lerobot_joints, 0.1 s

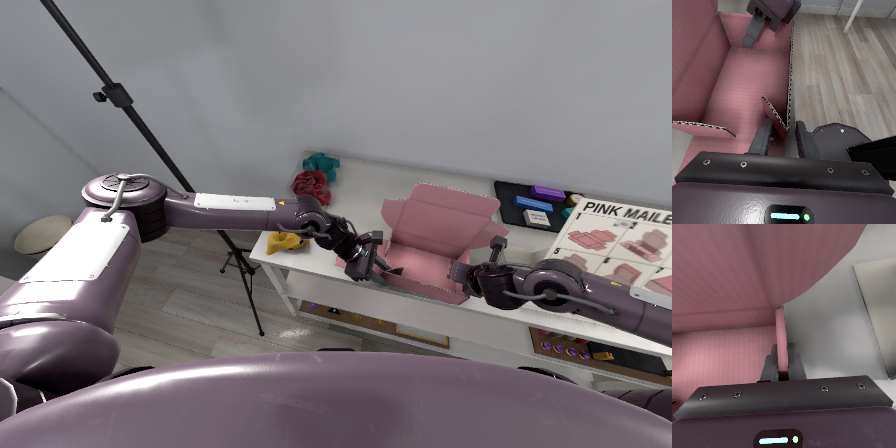R joints 88 92 -127 132 -29 -48 -58, 383 -351 25, 52 -18 -84, -31 -95 1, 9. L joints 77 22 -108 97 -30 12 -125, 365 -133 37, -23 -69 -68, -95 31 0, 32. Torso joints 691. Base. Head 0 54. Camera 126 -1 612, 58 0 -81, 0 -100 0
{"right_j1.pos": 88.3, "right_j2.pos": 92.3, "right_j3.pos": -127.0, "right_j4.pos": 132.2, "right_j5.pos": -28.8, "right_j6.pos": -48.1, "right_j7.pos": -57.9, "right_grip.pos": 9, "left_j1.pos": 77.1, "left_j2.pos": 21.9, "left_j3.pos": -107.8, "left_j4.pos": 97.3, "left_j5.pos": -30.3, "left_j6.pos": 12.4, "left_j7.pos": -124.7, "left_grip.pos": 29, "t1.pos": 691.2, "forward.pos": 0.0, "left.pos": 0.0, "turn_left.pos": 0.0, "pan.pos": 0.0, "tilt.pos": 54.4}

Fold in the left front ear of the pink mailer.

{"right_j1.pos": 87.4, "right_j2.pos": 92.1, "right_j3.pos": -128.0, "right_j4.pos": 132.1, "right_j5.pos": -24.5, "right_j6.pos": -49.4, "right_j7.pos": -60.7, "right_grip.pos": 7, "left_j1.pos": 78.1, "left_j2.pos": 25.3, "left_j3.pos": -108.2, "left_j4.pos": 97.7, "left_j5.pos": -30.6, "left_j6.pos": 14.8, "left_j7.pos": -126.1, "left_grip.pos": 37, "t1.pos": 690.8, "forward.pos": -0.1, "left.pos": 0.0, "turn_left.pos": 0.0, "pan.pos": 0.0, "tilt.pos": 54.4}
